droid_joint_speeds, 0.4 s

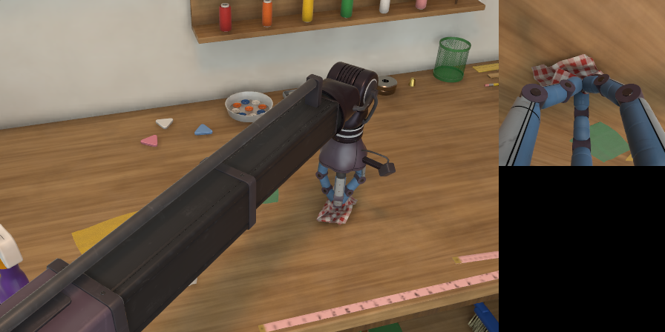R joints 6 214 213 0 -90 -145, 915 -87 851, 1 0 -100, -75 66 -1, 1, tips 0 -8 146, 8 4 146, -8 4 146. Torso joints 617. Camera 84 -362 1580, 69 39 -60, 49 -87 0

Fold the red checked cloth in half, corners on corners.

[0.01, -0.037, -0.037, 0.05, 0.41, -0.30, 0.72, 0.000, 0.000, 0.000, 0.000, 0.000, 0.000, 0.000, 0.000, 0.000, 0.000]
